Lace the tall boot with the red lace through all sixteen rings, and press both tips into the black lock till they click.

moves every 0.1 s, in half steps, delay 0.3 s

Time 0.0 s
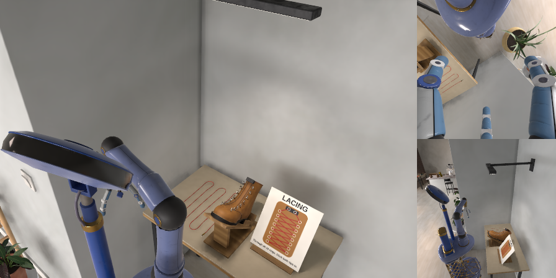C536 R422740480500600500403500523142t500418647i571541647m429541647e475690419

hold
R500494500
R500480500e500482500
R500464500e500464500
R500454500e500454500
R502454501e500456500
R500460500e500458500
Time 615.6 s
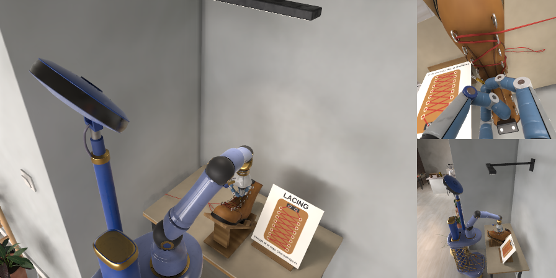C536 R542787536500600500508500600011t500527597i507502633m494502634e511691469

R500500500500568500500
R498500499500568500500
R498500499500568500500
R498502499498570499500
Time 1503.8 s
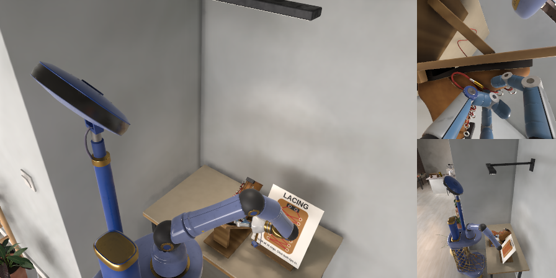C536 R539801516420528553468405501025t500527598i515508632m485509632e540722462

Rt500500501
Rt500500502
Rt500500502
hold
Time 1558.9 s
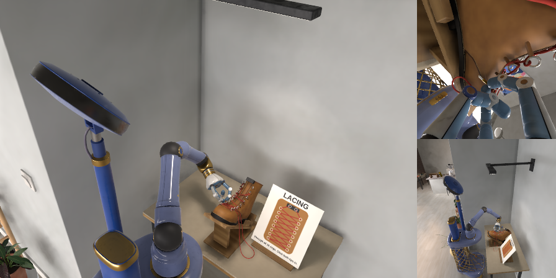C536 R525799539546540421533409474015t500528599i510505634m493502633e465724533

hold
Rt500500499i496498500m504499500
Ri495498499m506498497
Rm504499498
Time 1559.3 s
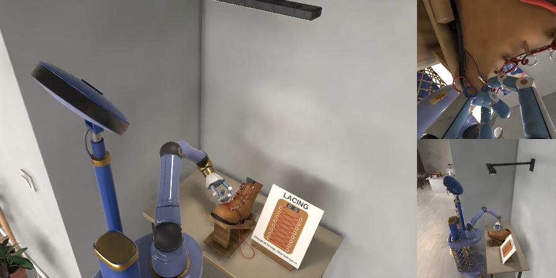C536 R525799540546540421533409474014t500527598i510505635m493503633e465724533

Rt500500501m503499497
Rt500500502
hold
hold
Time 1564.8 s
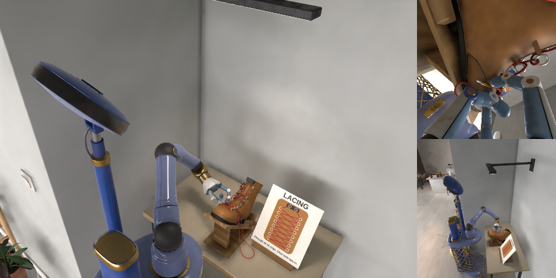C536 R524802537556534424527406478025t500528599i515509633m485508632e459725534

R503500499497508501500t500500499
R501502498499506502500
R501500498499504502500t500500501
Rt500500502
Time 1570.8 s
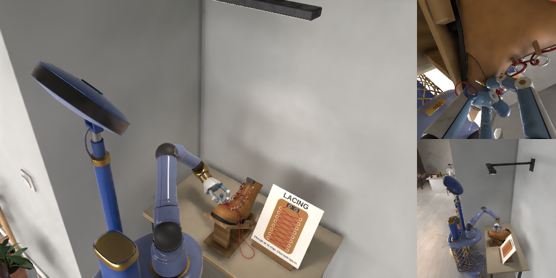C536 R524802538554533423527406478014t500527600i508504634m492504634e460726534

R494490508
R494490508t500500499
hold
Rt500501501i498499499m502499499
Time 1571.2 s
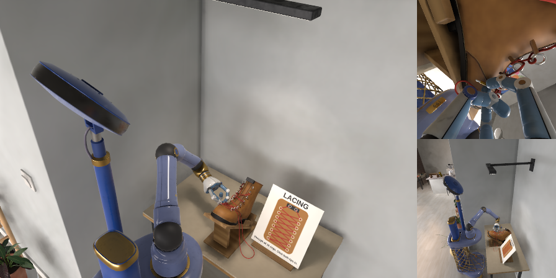C536 R524801539554533423527406478014t500527598i508504635m491504634e460726534

Rt500501501
hold
Rt500499498i496498500m504499500
Rt500499500i494498497m506498498
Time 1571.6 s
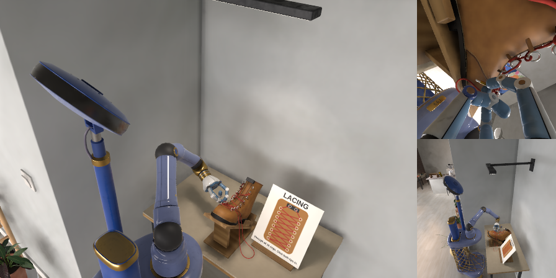C536 R523800539554533423527406478014t500528599i508504635m491504634e460726534

Rt500499499
hold
hold
hold
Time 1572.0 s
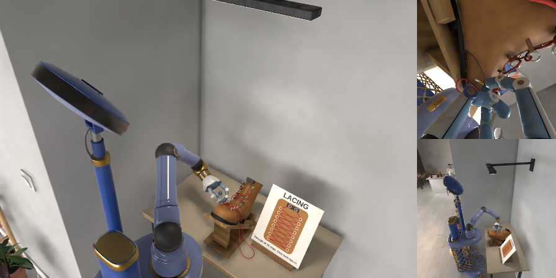C536 R523800539554533423527406478013t500527599i507503635m492503635e460726534

Rt500500501
hold
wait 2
R495490502510494507500
R488480503522486514500
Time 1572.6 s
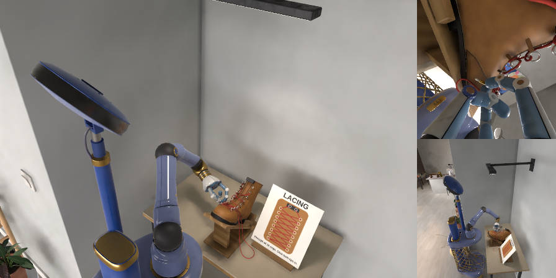C536 R523800539554533423527406478012t500527599i507502635m492503635e460726534

R479470502536478523500
R477464503545474527500
R475458502549472528500
R474454504548474530500
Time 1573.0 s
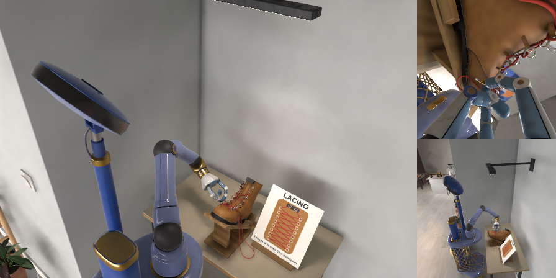C536 R521797540557549434538413468012t500527599i507502635m492502635e458713526

R468442503546484538500
R465430504544494544500
R465424504542498547500
R466422507539500546500
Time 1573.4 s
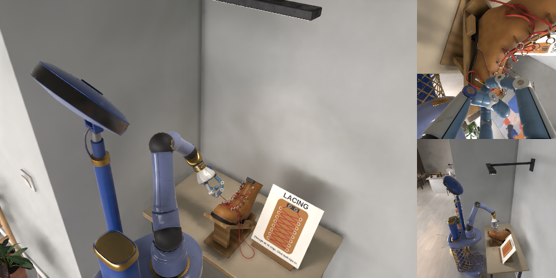C536 R515788542551580467562440450012t500527599i507502635m492502635e462690501

R467416514532500536500
R469412519522500523500
R471410526518500514500
R472410527516500509500
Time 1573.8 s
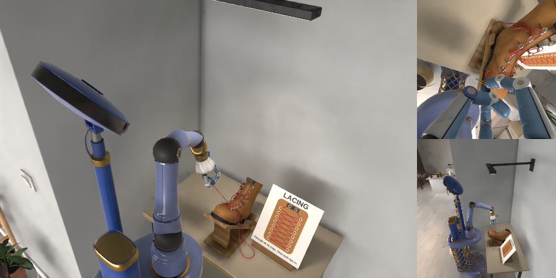C536 R507772544524597494576477439012t500527599i507502635m492502635e468681477

R474410528514500508500
R475410531514500508500
R475412531514500508500
R473410530515498507500
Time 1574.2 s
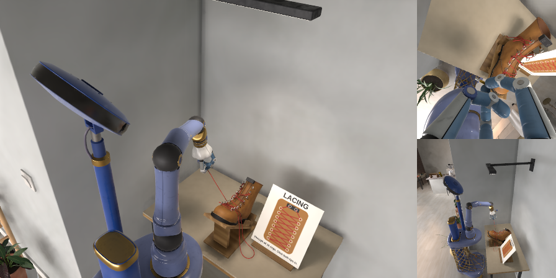C536 R500752550516598507578491438012t500527599i507502635m492502635e469680468

R474408528515498507500
R473410530514500508500
R475410531514500508500
R476410529515500507500
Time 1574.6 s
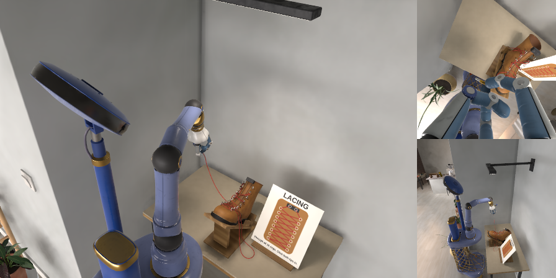C536 R495733556511598518579502438012t500527599i507502635m492502635e469680467

R478408525523498504500
R480408524529498500500
R481408522531500499500
R482406520533500500500
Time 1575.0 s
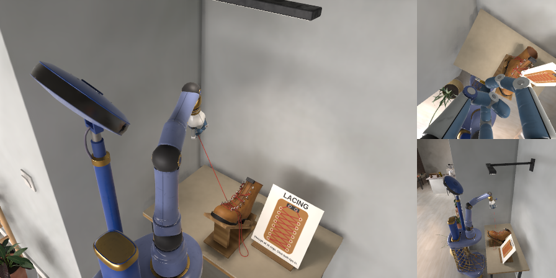C536 R489710563507594533579515440012t500527599i507502635m492502635e468680468

R482408520534500498500
R483408519534500498500
R484406521534498498500
R484406521536498499500
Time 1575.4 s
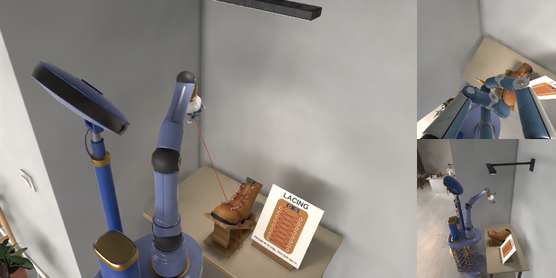C536 R485693567508585552579526445012t500527599i507502635m492502635e468679465

R482408520536500499500
R483408519534500498500
R485408519534498498500
R487406518538498498500
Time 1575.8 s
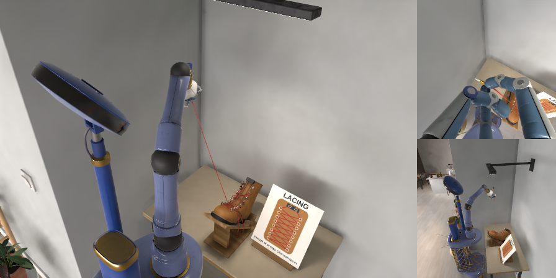C536 R482672572509570571580538453012t500527599i507502635m492502635e468679464

R490406513541498497500
R492406507544498496500
R494406508546498495500
R493406510546498495500
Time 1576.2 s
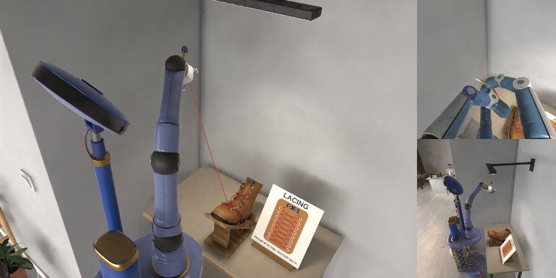C536 R479652575509549587581547465012t500527599i507502635m492502635e468679465

R494404508546498496500
R496404509546498496500
R495406511546500496500
R495410511546500496500
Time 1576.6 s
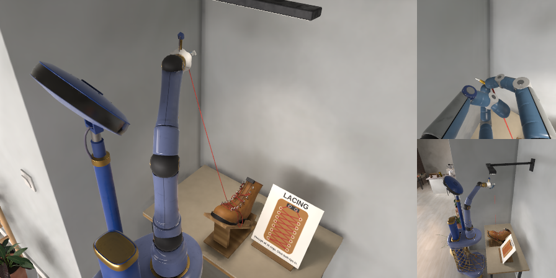C536 R477631577509518598583553483012t500527599i507502635m492502635e468679462

R496428509537498495500
R498448505526498496500
R500474504514500498500
R501492503
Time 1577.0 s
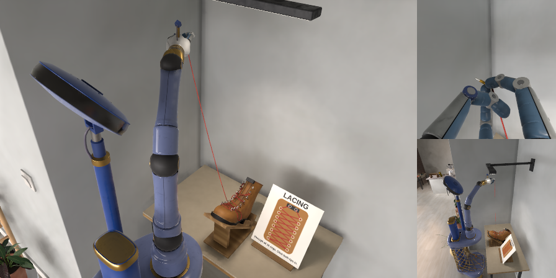C536 R476611579508489599585553499012t500527599i507502635m492502635e468679463

hold
R500500500502500501500
hold
hold
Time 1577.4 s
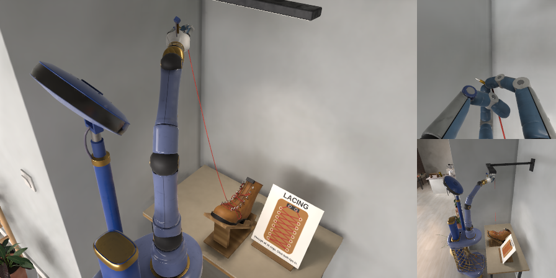C536 R476608579508482598585552502012t500527599i507502635m492502635e468679464

hold
hold
hold
hold
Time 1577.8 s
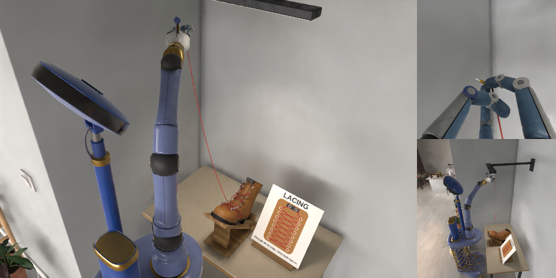C536 R476608579508482598585552503012t500527599i507502635m492502635e468679464

hold
hold
hold
hold
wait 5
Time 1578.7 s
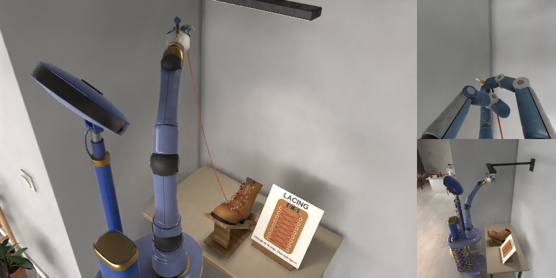C536 R476608579508482598585552503012t500527599i507502635m492502635e468679464

hold
hold
hold
hold
hold
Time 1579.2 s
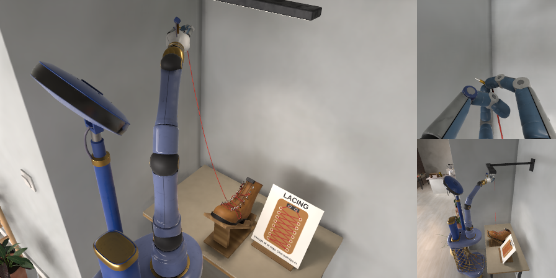C536 R476608579508482598585552503012t500527599i507502635m492502635e468679464

hold
hold
hold
hold
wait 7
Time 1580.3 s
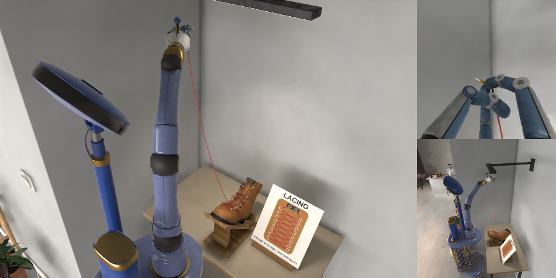C536 R476608579508482598585552503012t500527599i507502635m492502635e468679464

hold
hold
hold
hold
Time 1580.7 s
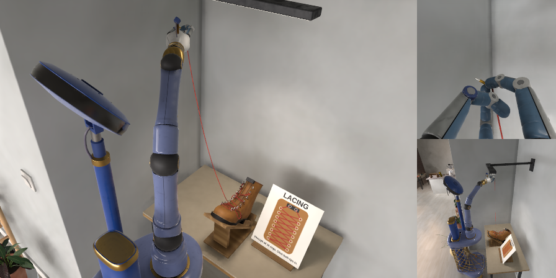C536 R476608579508482598585552503012t500527599i507502635m492502635e468679464

hold
R489486495505496502500
R475472491514492504500
R468466488519490506500
R465464486521488507500
R465462486521488507500
R464460488522488505500
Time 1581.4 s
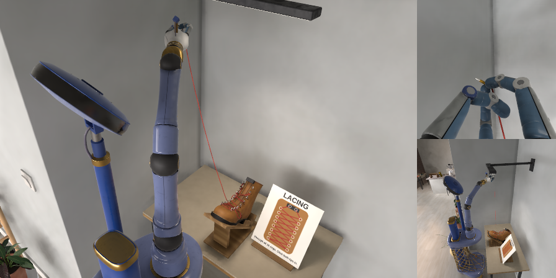C536 R472604578505476597584554509012t500527599i507502635m492502635e467679463

R464462488522488505500
R464464488521488507500
R468466488519490506500
R474470490515492505500
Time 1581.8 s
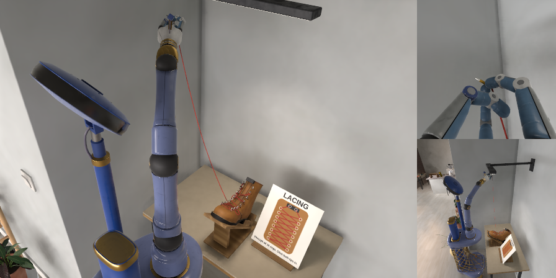C536 R465595575498462592580555524012t500527599i507502635m492502635e467679463

R483482494510494502500
hold
hold
hold
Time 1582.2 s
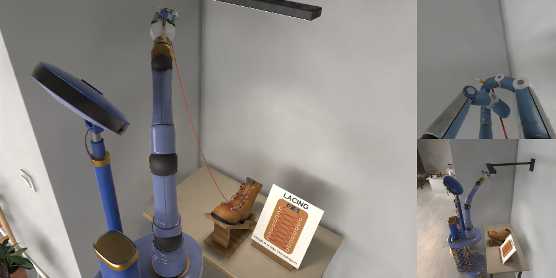C536 R458588573494451587575555536012t500527599i507502635m492502635e466679464

hold
hold
hold
hold
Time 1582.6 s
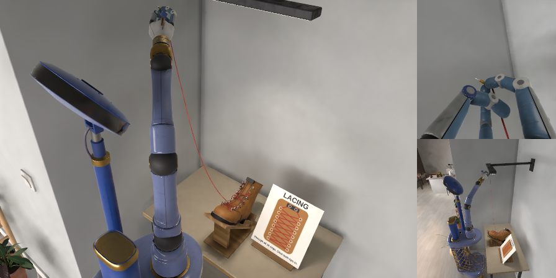C536 R458588573493450586575554537012t500527599i507502635m492502635e466679464

hold
hold
hold
hold
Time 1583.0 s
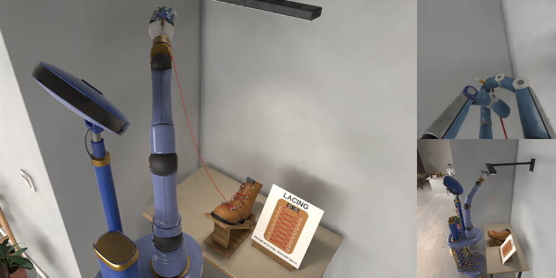C536 R458588573493450586575554537012t500527599i507502635m492502635e466679464

hold
hold
hold
hold
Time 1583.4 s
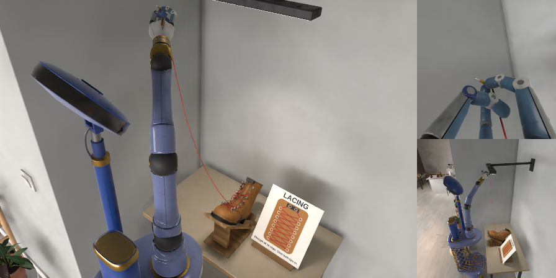C536 R458588573493450586575554537012t500527599i507502635m492502635e466679464

hold
hold
hold
hold
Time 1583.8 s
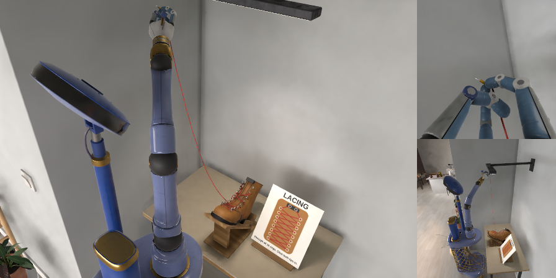C536 R458588573493450586575554537012t500527599i507502635m492502635e466679464

hold
hold
hold
hold
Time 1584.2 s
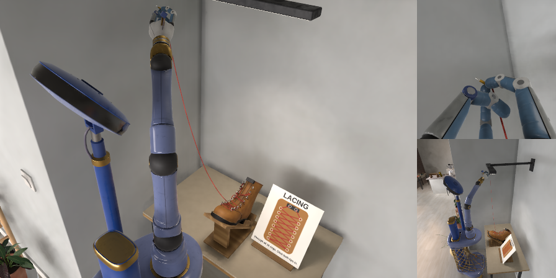C536 R458588573493450586575554537012t500527599i507502635m492502635e466679464

hold
R512520508491506491500
R525542513480512482500
R537562519469516475500
R543574522463520470500
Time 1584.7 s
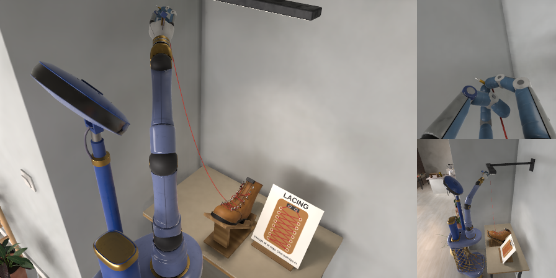C536 R459590573494452588577554535012t500527599i507502635m492502635e467679463

R544580524458522466500
R542582523457520468500
R536588518456514471500
R524592511455508478500
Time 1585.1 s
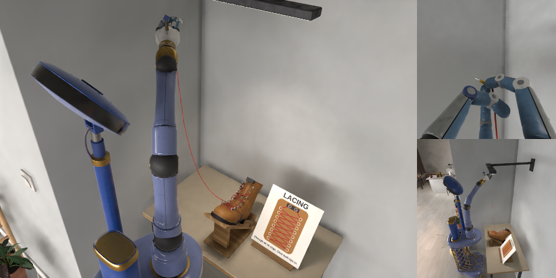C536 R467606578499476597590541511012t500527599i507502635m492502635e468679461

R514594504455502482500i496499497
R504594500456496485500t500501501
R501598498454494486500
R502598496453494488500t500500498
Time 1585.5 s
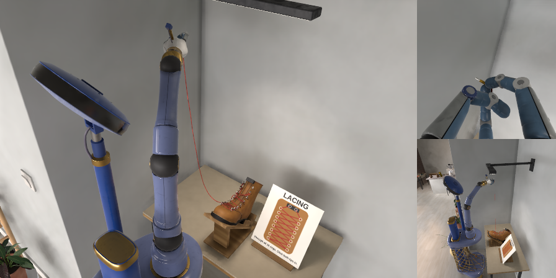C536 R473626581504507600597525495012t500527599i507502635m492502635e468679462

R501598498455496488500t500499499i495500497
R501596498456496487500
R501598498454494486500
R501598498456494487500
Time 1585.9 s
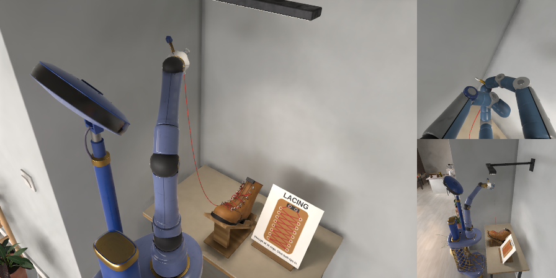C536 R473645581502534594599515493013t500528599i508502635m493502635e468679463

R502596495458488486500
R504596491460478482500
R507598490461470480500
R509598489463464481500
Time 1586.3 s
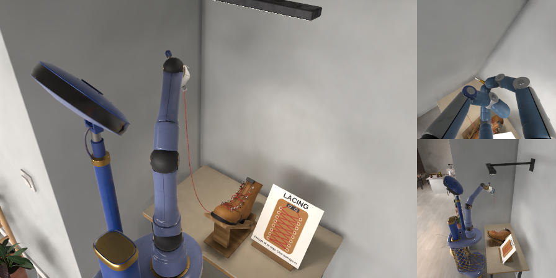C536 R473667580503561579600502494012t500527599i508502635m493502635e467680468

R508598488465462480500
R508598488465462480500
R506598487463462479500e491506531
R508596488465464480500
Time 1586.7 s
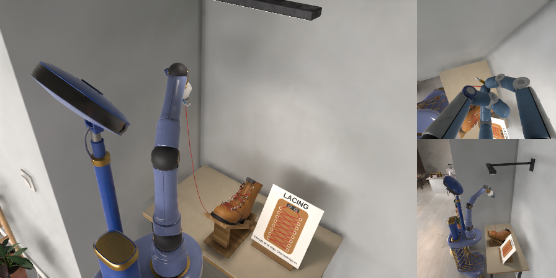C536 R475691577497582557597488522012t500527599i508502635m493502635e468680471

R506596487465464480500
R511596485465462480500
R513588486472456483500
R516580483479450488500
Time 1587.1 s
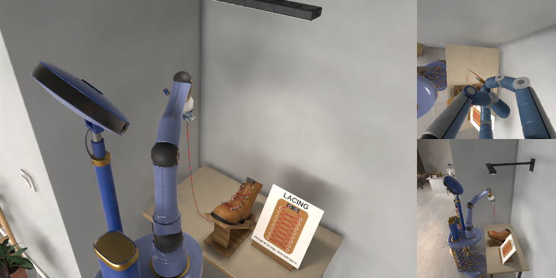C536 R476712573498594534584483551012t500527599i508502635m493502635e466681477

R522572481486444492500
R523568482490442493500
R524566480489442495500
R524566480489442495500
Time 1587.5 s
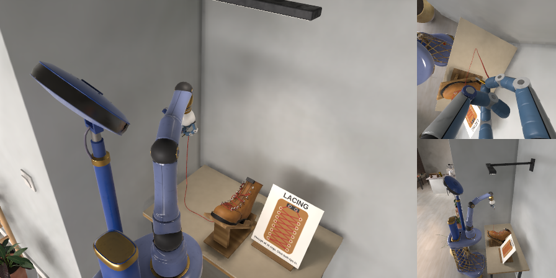C536 R479729570499598519563486577012t500527599i508502635m493502635e466682480

R526566481489440495500
R526566481489440495500
R524566480490442493500
R523564482490444493500
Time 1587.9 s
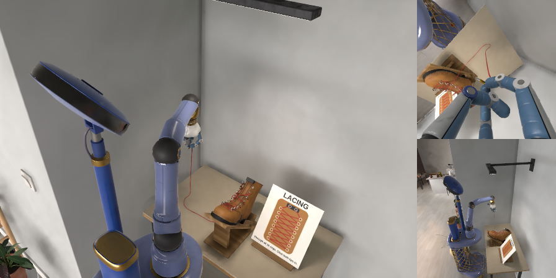C536 R484743566497599510523491597012t500527599i508502635m493502635e468682481

R517548486493456497500
R514534489495470498500
R507516494496484498500
hold
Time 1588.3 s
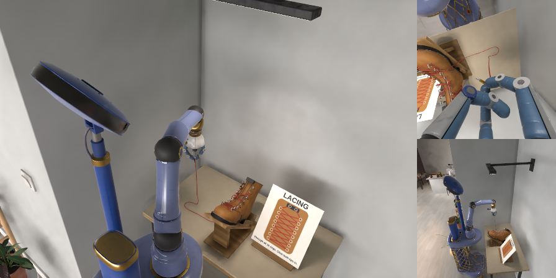C536 R490758562499600501479498598012t500527599i508502635m493502635e469683484

R500500500
hold
hold
hold
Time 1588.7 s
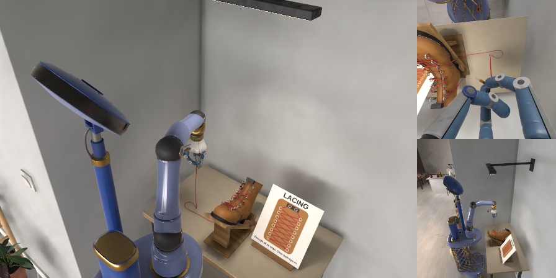C536 R491760561499600500472500596012t500527599i508502635m493502635e469683485

R514518493499484502500
R531540485498468505500
R547558477497454507500
R556568473494446508500
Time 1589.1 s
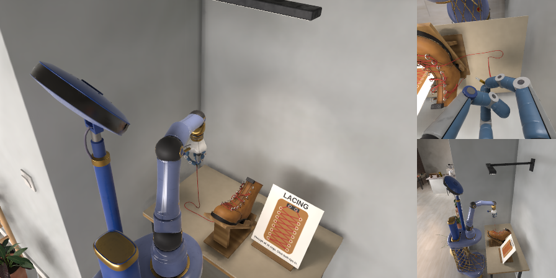C536 R491761561499600500471500596012t500527599i508502635m493502635e469683485

R561572471493440510500e521514536
R564570470493444510500
R569560463491462511500
R575548455489480510500
